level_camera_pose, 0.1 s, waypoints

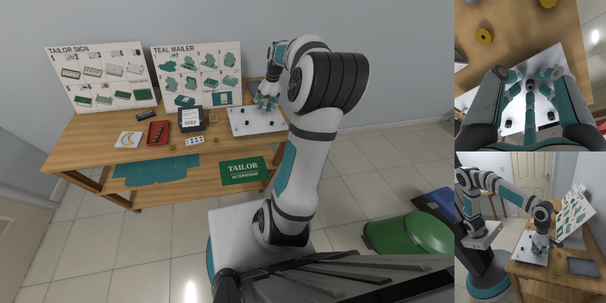R 197 513 638, 0 100 -1, 29 -1 -96, 35, tips 0 -26 147, 24 -8 146, 15 20 147, -15 20 146, -25 -8 147. Base. Head -11 55. Camera 1363, 0 82 57, 100 0 0
R549628409500600499529499404035t500500500i500500500m500500500r500500500l500500500 B500500500 E500500

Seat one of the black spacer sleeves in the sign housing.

R549628409500600500530500405028t500505500i497501500m497496500r502497500l504502500 B500499500 E502500
